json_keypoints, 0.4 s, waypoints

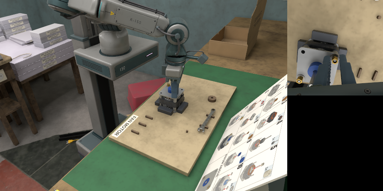R 514 -135 103, 0 0 -100, 41 -91 0, 15. Camera 890 -704 545, -57 61 -55, 75 65 -5
{"arm": {"points": [514.7, -135.5, 222.9, 507.2, -119.5, 102.9, 521.7, -151.4, 102.8]}}

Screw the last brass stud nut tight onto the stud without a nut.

{"arm": {"points": [514.7, -135.3, 223.1, 509.9, -125.2, 103.1, 519.0, -145.2, 103.1]}}
